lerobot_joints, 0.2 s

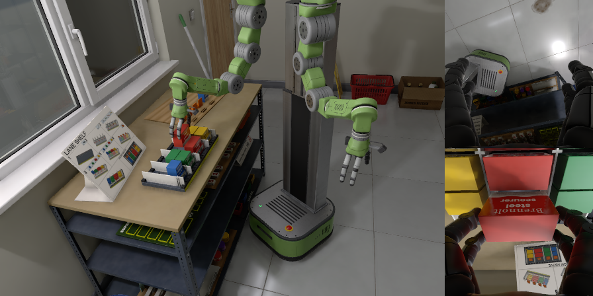R joints -4 13 19 84 113 144 88, 553 -203 157, 10 -15 -98, 82 58 -1, 92, tips 19 -55 147, 18 54 147, -18 54 147, -18 -55 147. L joints 69 -21 53 81 119 149 -114, 212 528 143, 0 0 -100, 97 26 0, 126, tips 18 74 147, 18 -74 147, -18 -74 147, -18 74 147. Torso joints 823. Base. Camera 1125 1075 957, -44 -70 -56, -81 58 -10
{"right_j1.pos": -4.1, "right_j2.pos": 13.2, "right_j3.pos": 18.9, "right_j4.pos": 84.2, "right_j5.pos": 113.4, "right_j6.pos": 143.9, "right_j7.pos": 87.9, "right_grip.pos": 73, "right_thumb_x.pos": 18.8, "right_thumb_y.pos": -54.5, "right_thumb_z.pos": 146.9, "right_index_x.pos": 18.4, "right_index_y.pos": 53.9, "right_index_z.pos": 147.2, "right_middle_x.pos": -18.4, "right_middle_y.pos": 53.9, "right_middle_z.pos": 147.2, "right_ring_x.pos": -18.4, "right_ring_y.pos": -54.6, "right_ring_z.pos": 147.2, "left_j1.pos": 68.5, "left_j2.pos": -20.9, "left_j3.pos": 53.0, "left_j4.pos": 81.0, "left_j5.pos": 119.5, "left_j6.pos": 148.7, "left_j7.pos": -114.1, "left_grip.pos": 100, "left_thumb_x.pos": 18.4, "left_thumb_y.pos": 74.0, "left_thumb_z.pos": 146.6, "left_index_x.pos": 18.4, "left_index_y.pos": -74.1, "left_index_z.pos": 146.5, "left_middle_x.pos": -18.4, "left_middle_y.pos": -74.1, "left_middle_z.pos": 146.5, "left_ring_x.pos": -18.4, "left_ring_y.pos": 74.1, "left_ring_z.pos": 146.5, "t1.pos": 822.9, "forward.pos": 0.0, "left.pos": 0.0, "turn_left.pos": 0.0}

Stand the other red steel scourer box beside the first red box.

{"right_j1.pos": -3.9, "right_j2.pos": 14.2, "right_j3.pos": 14.1, "right_j4.pos": 84.0, "right_j5.pos": 119.3, "right_j6.pos": 136.8, "right_j7.pos": 94.3, "right_grip.pos": 61, "right_thumb_x.pos": 18.8, "right_thumb_y.pos": -39.1, "right_thumb_z.pos": 146.9, "right_index_x.pos": 18.4, "right_index_y.pos": 31.2, "right_index_z.pos": 147.1, "right_middle_x.pos": -18.4, "right_middle_y.pos": 31.8, "right_middle_z.pos": 147.2, "right_ring_x.pos": -18.4, "right_ring_y.pos": -31.2, "right_ring_z.pos": 147.0, "left_j1.pos": 68.5, "left_j2.pos": -20.9, "left_j3.pos": 53.0, "left_j4.pos": 81.0, "left_j5.pos": 119.5, "left_j6.pos": 148.7, "left_j7.pos": -114.1, "left_grip.pos": 100, "left_thumb_x.pos": 18.4, "left_thumb_y.pos": 74.0, "left_thumb_z.pos": 146.6, "left_index_x.pos": 18.4, "left_index_y.pos": -74.1, "left_index_z.pos": 146.5, "left_middle_x.pos": -18.4, "left_middle_y.pos": -74.1, "left_middle_z.pos": 146.5, "left_ring_x.pos": -18.4, "left_ring_y.pos": 74.1, "left_ring_z.pos": 146.5, "t1.pos": 822.9, "forward.pos": -0.1, "left.pos": 0.0, "turn_left.pos": 0.0}
